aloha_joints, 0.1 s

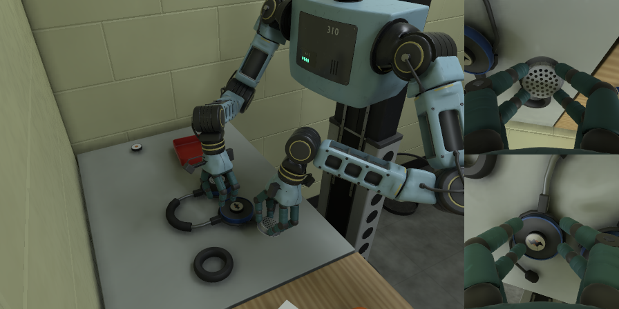R joints 26 9 -43 96 33 -99 134, 428 -5 78, 2 21 -98, 8 -98 -21, 41, tips 19 -29 131, 19 29 131, -19 29 131, -19 -29 131. L joints 10 43 -41 130 -152 89 147, 379 155 86, 29 -8 -95, -4 99 -10, 28, tips 19 22 130, 19 -22 131, -19 -22 130, -19 23 131. Torso joints 749. Base. Camera 760 641 705, -41 -72 -56, -86 52 -3
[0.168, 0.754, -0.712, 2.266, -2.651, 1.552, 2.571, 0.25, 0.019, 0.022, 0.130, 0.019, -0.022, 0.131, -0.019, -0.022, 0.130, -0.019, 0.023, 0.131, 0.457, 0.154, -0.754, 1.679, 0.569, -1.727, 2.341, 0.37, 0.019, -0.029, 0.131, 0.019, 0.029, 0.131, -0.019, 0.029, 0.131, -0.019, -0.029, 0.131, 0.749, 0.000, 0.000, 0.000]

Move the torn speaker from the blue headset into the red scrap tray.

[0.168, 0.754, -0.712, 2.266, -2.651, 1.552, 2.571, 0.12, 0.018, 0.008, 0.126, 0.021, 0.003, 0.121, -0.017, 0.003, 0.120, -0.017, -0.003, 0.120, 0.493, 0.100, -0.894, 1.659, 0.497, -1.826, 2.340, 0.37, 0.019, -0.028, 0.131, 0.019, 0.029, 0.131, -0.019, 0.029, 0.131, -0.019, -0.028, 0.131, 0.749, 0.000, 0.000, 0.000]
